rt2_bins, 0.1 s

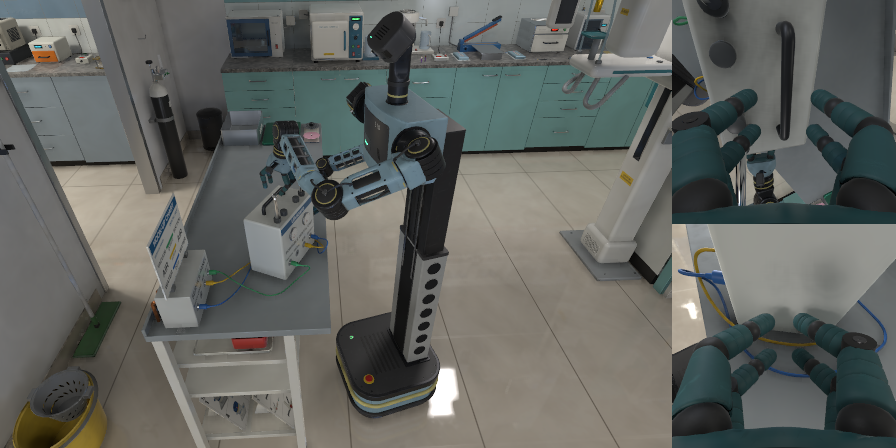R 297 -269 939, 56 64 -52, 80 -59 14, 15, tips 19 -15 131, 19 16 131, -19 15 131, -19 -15 131. L 424 -135 1169, 20 -16 -97, 75 -61 26, 45, tips 19 31 131, 19 -31 131, -19 -31 131, -19 30 132. Base. Camera 586 1112 1928, -23 -77 -60, -95 30 -1

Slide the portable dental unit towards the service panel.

0 127 130 126 138 125 127 221 128 128 128 128 128 128 128 128 128 128 128 128 128 128 128 128 128 128 153 128 128 128 128 128 128 128 128 128 128 128 128 128 128 128
